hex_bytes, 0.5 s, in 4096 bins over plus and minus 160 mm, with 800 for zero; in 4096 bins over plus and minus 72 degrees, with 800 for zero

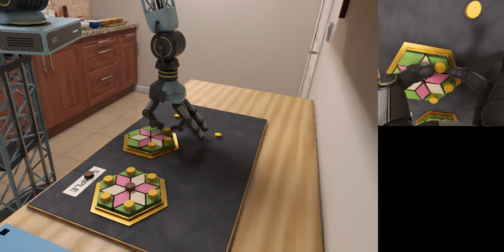R -50 433 811, 0 100 0, 97 0 -24, 24, tips 0 -25 158, 30 122 159, 0 22 160, -30 122 159. Camera 478, 2 46 89, 100 -5 0

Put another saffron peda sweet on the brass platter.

9618AA7488027F7795D7D8008008008008157F080080080080080E7F6
